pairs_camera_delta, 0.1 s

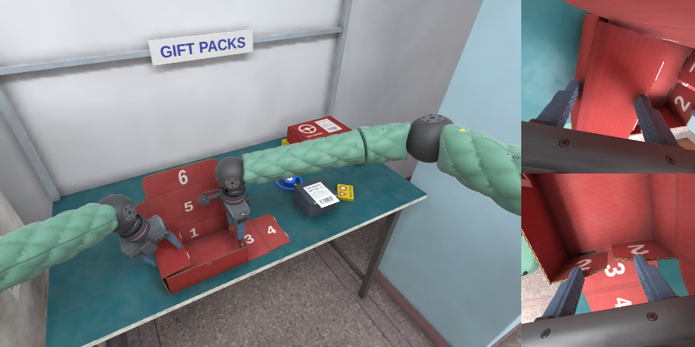R -76 164 915, -1 79 61, -46 -54 70, 63. L -266 223 837, 33 63 71, 82 -57 12, 70. Base. Camera 773, 1 -79 -61

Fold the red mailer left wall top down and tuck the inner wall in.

R: position x=+1 y=+8 z=+5 rotation rx=-0.1 ry=+0.3 rz=-0.1 grip=+1 | L: position x=+2 y=+6 z=+6 rotation rx=-4.4 ry=-5.0 rz=+6.5 grip=-1
